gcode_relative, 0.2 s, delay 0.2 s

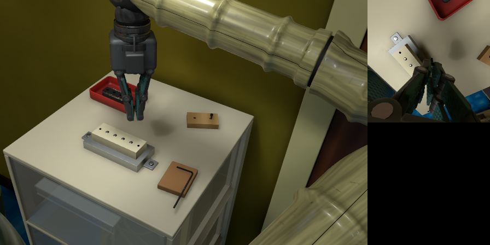R 537 29 973, -8 -7 -99, 63 -78 0, 5. Camera 15 -325 1446, 71 33 -63, 47 -88 7

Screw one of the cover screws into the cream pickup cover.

G91 G1 X-16.4 Y10.9 Z-1.0 A0.5 B-0.4 C7.4 S0.4
